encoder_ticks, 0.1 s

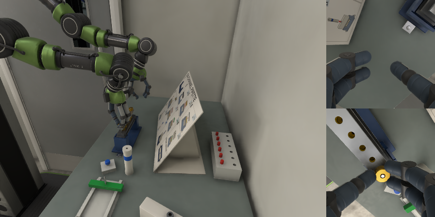R joints -13 40 42 22 -105 46, 633 -61 133, 10 -8 -99, 85 -51 13, 10, tips 0 -14 145, 12 13 145, -12 14 146. L joints -3 42 42 17 -111 34, 660 167 153, 11 6 -99, -87 -47 -13, 24, tips 0 21 146, 12 -20 147, -12 -20 147. Torso joints 826. Base. Camera 884 -650 533, -12 87 -47, 99 14 2
1895,2500,2524,2302,851,2570,10,0,-14,145,12,13,145,-12,14,146,2010,2522,2525,2245,784,2433,24,0,21,146,12,-20,147,-12,-20,147,826,0,0,2048

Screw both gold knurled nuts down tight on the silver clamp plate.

1911,2427,2651,2415,1007,2960,0,0,-8,143,12,9,144,-12,8,144,2014,2459,2637,2398,910,2842,23,0,21,146,12,-19,147,-12,-20,147,826,0,0,2048
